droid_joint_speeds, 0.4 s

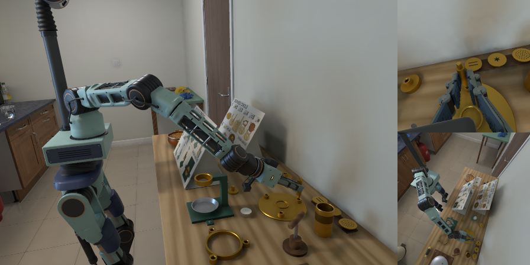R joints 47 77 18 58 76 27 -119, 765 -370 79, 84 8 -54, 9 -100 0, 14. Torso joints 436. Base. Camera 290 -1101 565, 17 93 -31, 98 -20 -6

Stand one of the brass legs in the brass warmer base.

[0.00, 0.12, 0.02, -0.10, 0.00, 0.00, -0.06, 1.00, 0.000, 0.000, 0.000, 0.000]
